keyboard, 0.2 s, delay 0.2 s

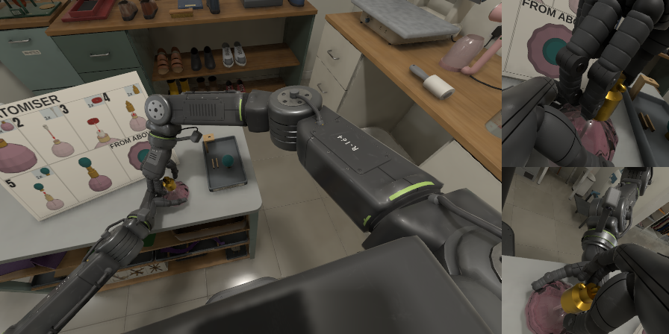R -227 478 280, 0 100 0, -44 -1 -90, 40, tips 13 13 104, 20 66 105, 5 65 105, -9 34 56, -18 33 50. L -222 532 286, 69 47 56, 63 0 -78, 66, tips 13 2 104, 18 -75 106, 3 -80 105, -10 -79 102, -24 -75 92. Base. Camera 568, 0 82 57, 100 0 0

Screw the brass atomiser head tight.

R> e3 x10 thumb 0 2 0 index 0 -3 0 middle 0 -1 0 L> q1 x15
